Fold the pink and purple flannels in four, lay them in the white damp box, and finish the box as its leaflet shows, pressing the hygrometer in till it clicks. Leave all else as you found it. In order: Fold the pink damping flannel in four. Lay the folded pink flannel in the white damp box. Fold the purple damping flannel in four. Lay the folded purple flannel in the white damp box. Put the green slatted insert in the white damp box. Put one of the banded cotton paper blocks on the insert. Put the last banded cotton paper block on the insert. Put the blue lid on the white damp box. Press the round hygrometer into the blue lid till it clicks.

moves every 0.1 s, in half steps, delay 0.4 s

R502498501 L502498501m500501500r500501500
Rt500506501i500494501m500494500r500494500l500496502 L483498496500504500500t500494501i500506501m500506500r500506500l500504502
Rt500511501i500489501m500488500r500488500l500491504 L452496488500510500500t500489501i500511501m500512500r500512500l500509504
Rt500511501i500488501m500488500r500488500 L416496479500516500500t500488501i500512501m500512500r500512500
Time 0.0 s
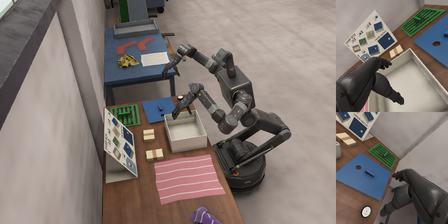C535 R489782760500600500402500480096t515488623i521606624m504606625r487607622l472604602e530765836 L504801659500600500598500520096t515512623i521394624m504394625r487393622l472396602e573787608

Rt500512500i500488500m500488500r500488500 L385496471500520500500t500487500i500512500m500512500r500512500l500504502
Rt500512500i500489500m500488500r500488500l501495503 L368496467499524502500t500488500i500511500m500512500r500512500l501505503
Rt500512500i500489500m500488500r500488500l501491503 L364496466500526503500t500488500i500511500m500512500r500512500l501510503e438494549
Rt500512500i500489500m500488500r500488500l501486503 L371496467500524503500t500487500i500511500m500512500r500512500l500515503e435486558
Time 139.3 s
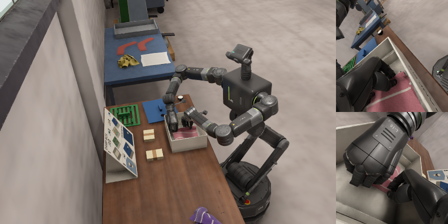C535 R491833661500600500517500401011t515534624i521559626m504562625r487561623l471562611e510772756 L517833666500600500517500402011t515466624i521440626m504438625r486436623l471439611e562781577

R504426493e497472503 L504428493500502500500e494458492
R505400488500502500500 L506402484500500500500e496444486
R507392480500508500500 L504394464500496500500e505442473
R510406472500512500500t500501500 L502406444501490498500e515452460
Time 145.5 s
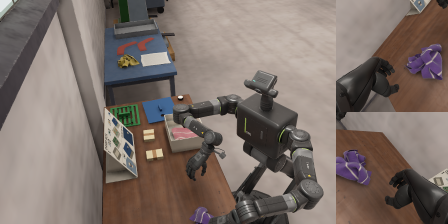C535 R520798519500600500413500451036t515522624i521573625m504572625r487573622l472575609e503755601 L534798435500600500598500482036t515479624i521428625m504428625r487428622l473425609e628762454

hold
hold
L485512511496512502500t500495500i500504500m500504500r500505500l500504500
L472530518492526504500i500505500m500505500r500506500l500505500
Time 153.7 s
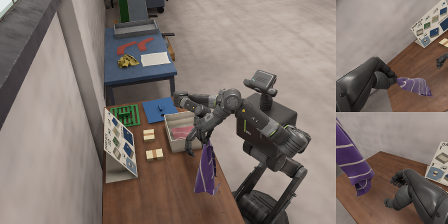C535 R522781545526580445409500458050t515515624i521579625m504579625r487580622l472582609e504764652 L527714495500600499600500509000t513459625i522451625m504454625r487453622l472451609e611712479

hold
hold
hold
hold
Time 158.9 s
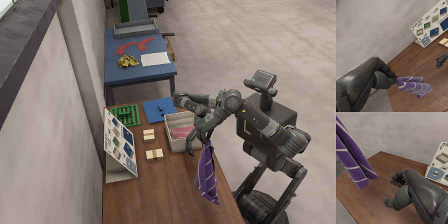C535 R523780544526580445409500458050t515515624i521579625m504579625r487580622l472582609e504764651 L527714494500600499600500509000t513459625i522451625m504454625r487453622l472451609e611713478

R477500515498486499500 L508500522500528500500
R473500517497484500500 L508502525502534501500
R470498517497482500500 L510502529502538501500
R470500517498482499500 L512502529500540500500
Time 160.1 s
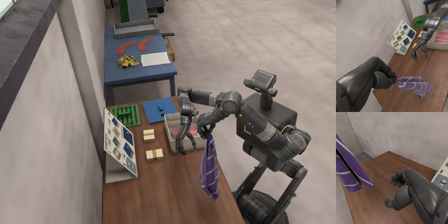C535 R511781551539578451422500437050t515515624i521579625m504579625r487580622l472582609e511765667 L530716506500600499591500458000t513458624i522451625m504453626r487453622l472451609e607718477

R485502511498486499500 L512502529500540500500
R491504508497488500500 L512502529501540498500
R495506506497488500500 L511502527501538498500
R496506505498488499500e500498500 L510502529500538500500e479498522
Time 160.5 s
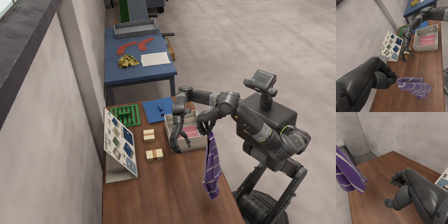C535 R504782555547577456431500427050t515515624i521579625m504579625r487580622l472582609e512766669 L531717512500600500574500432000t513458624i522451625m504453626r487453622l472451609e602720479

R495504506498490499500 L510502529500538500500e485494521
R495504506500490500500 L511502527500540500500m501507496e485490524
R496506505500490500500 L512502529500540500500e481494526
R496508505500488497500 L511502527500538500500
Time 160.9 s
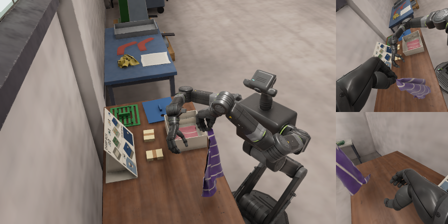C535 R502783557551576459438499422050t515515624i521579625m504579625r487580622l472582609e513767669 L533718518500600500555500417000t512457624i522452625m504452626r487453622l472451609e598721482

R496506505500488497500 L511502527500538500500
R496506505498490499500 L510502529500538500500
R498504506500490500500 L511502530500538500500
R496506507500490500500 L512502529500540500500e482492534
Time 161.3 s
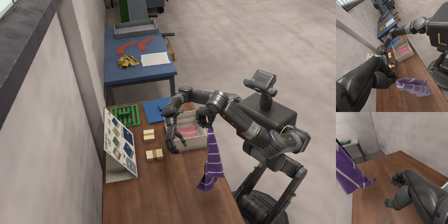C535 R500784558554575462444499417050t515515624i521579625m504579625r487580622l472582609e512767669 L534718524500600500530500405000t512457624i522452625m504452626r487453622l472451609e595720486

R498506506498490499500 L511502527500540500500e493480536
R496506505498490499500 L511502527500538500500e502464538
R497504503498490499500 L510502522500532500500e509458536
R499500502500492500500 L508500515500524500500e514456536
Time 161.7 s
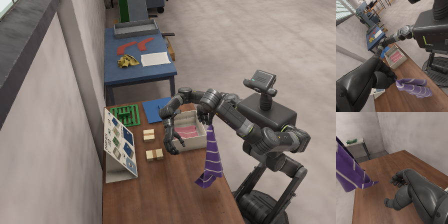C535 R499786560559574467451500413050t515515624i521579625m504579625r487580622l472582609e512768667 L535719531500600500500500400000t512456624i521453625m504451626r487453622l472451609e588720494

R502500501 L506498508500512500500e509474523
hold
L504498501
hold
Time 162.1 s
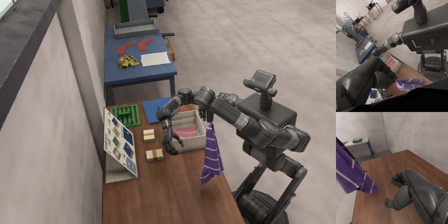C535 R498788561562573470457499410050t515515624i521579625m504579625r487580622l472582609e511769666 L537720536500600500475500403000t512456624i521453625m504451626r487453622l472451609e590712501

hold
hold
hold
hold
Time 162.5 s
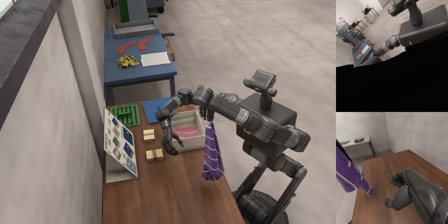C535 R498788561562573471458499409050t515515624i521579625m504579625r487580622l472582609e511769666 L537720536500600500472500404000t511456624i521453625m504451626r487453622l472451609e591711502

hold
hold
hold
hold
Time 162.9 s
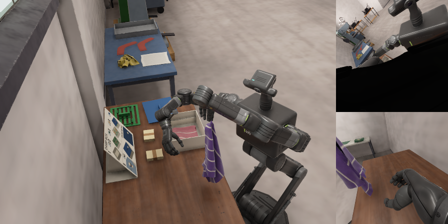C535 R498788561562573471458499409050t515515624i521579625m504579625r487580622l472582609e511769666 L537720537500600500472500404000t511456624i521453625m504451626r487453622l472451609e591711502

hold
hold
hold
hold
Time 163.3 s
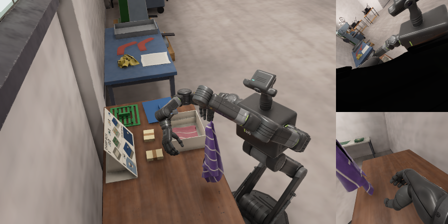C535 R498788561562573471458500409050t515515624i521579625m504579625r487580622l472582609e511769666 L537720537500600500472500404000t511456624i521453625m504451626r487453622l472451609e591711502

hold
hold
hold
hold
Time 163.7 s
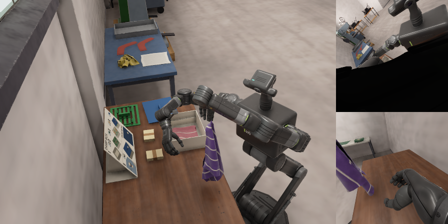C535 R498788561562573471458500409050t515515624i521579625m504579625r487580622l472582609e511769666 L537720537500600500472500404000t511456624i521453625m504451626r487453622l472451609e591711502

hold
hold
hold
hold
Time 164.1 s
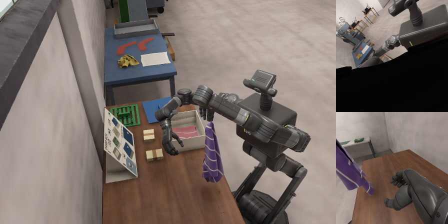C535 R498788561562573471458500409050t515515624i521579625m504579625r487580622l472582609e511769666 L537720537500600500472500404000t511456624i521453625m504451626r487453622l472451609e591711502

hold
hold
hold
hold
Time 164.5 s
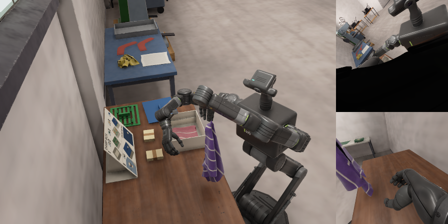C535 R498788561562573471458500409050t515515624i521579625m504579625r487580622l472582609e511769666 L537720537500600500472500404000t511456624i521453625m504451626r487453622l472451609e591711502

hold
hold
hold
hold
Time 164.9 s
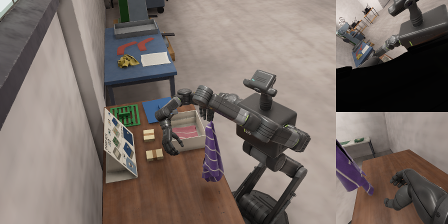C535 R498788561562573471458500409050t515515624i521579625m504579625r487580622l472582609e511769666 L537720537500600500472500404000t511456624i521453625m504451626r487453622l472451609e591711502

hold
hold
hold
hold
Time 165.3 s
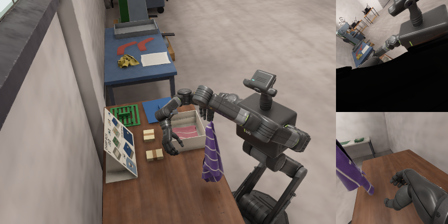C535 R498788561562573471458500409050t515515624i521579625m504579625r487580622l472582609e511769666 L537720537500600500472500404000t511456624i521453625m504451626r487453622l472451609e591711502

hold
hold
hold
hold
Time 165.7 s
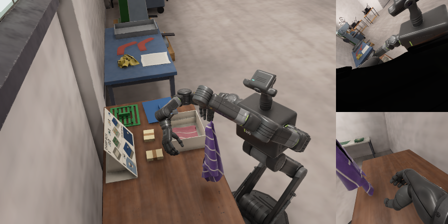C535 R498788561562573471458500409050t515515624i521579625m504579625r487580622l472582609e511769666 L537720537500600500472500404000t511456624i521453625m504451626r487453622l472451609e591711502

hold
hold
hold
hold
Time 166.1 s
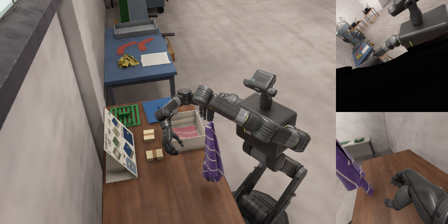C535 R498788561562573471458500409050t515515624i521579625m504579625r487580622l472582609e511769666 L537720537500600500472500404000t511456624i521453625m504451626r487453622l472451609e591711502

hold
hold
hold
hold
